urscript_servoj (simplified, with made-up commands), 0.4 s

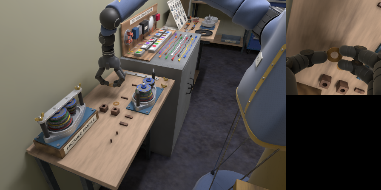R joints 114 26 -124 98 -64 17 -28, 807 -139 70, 1 0 -100, -99 -14 -1, 20, tips 0 -23 158, 15 20 160, -15 20 159. Torso joints 644. Base. Camera 468 725 656, 15 -80 -58, -98 -19 0
servoj([1.9931, 0.4534, -2.1670, 1.7177, -1.1195, 0.2952, -0.4914])
rq_move(221)
set_thumb([0.000, -0.023, 0.158])
set_index([0.015, 0.020, 0.160])
set_middle([-0.015, 0.020, 0.159])
set_torso([0.644])
set_base([0.000, 0.000, 0.0000])

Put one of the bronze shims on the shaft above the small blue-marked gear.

servoj([2.0904, 0.5511, -2.1383, 1.9479, -1.1561, 0.2886, -0.3801])
rq_move(226)
set_thumb([0.000, -0.021, 0.157])
set_index([0.015, 0.019, 0.160])
set_middle([-0.015, 0.019, 0.160])
set_base([0.000, 0.000, 0.0002])
